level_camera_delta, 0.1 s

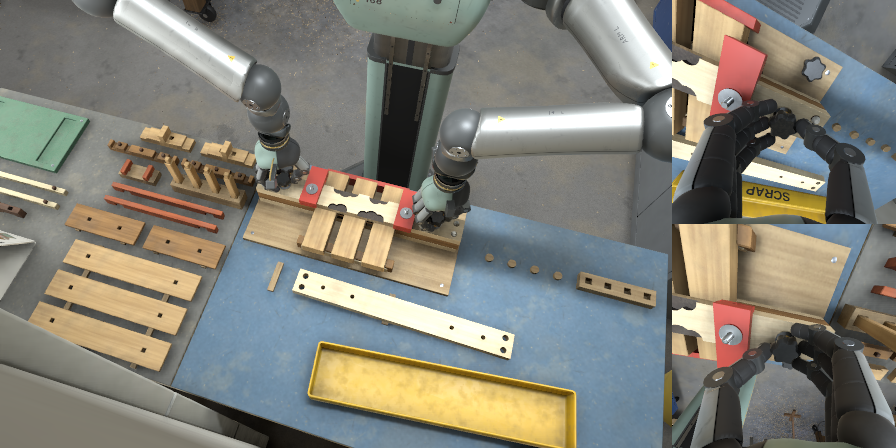R -144 973 597, 0 100 1, -100 0 1, 28, tips 0 -22 145, 23 17 146, 0 24 147, -23 15 145. L 188 971 494, 1 100 -1, 100 -1 6, 28, tips 0 23 145, 23 -17 145, 0 -23 147, -23 -17 145. Base. Camera 1064, -3 90 44, 100 3 0

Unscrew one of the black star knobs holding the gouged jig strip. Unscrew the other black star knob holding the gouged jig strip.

R499499500499441499485t500507497i500500500m500491498r500500500 L498500500499441501485t500490497i500500500m500508498r500500500 B500500500
